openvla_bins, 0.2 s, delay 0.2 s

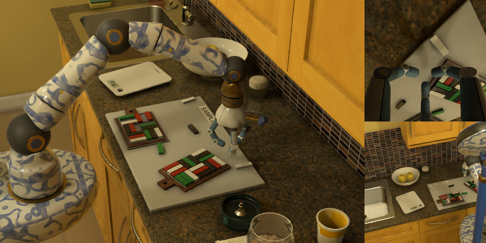R 136 75 1744, -1 84 54, -80 32 -50, 28, tips 0 -22 132, 19 11 132, -19 11 132. Base. Camera 1056, -1 -84 -54

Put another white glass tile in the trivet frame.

142 138 119 128 147 142 49 128 128 128 128 128 128 128 128 128 128 128 128
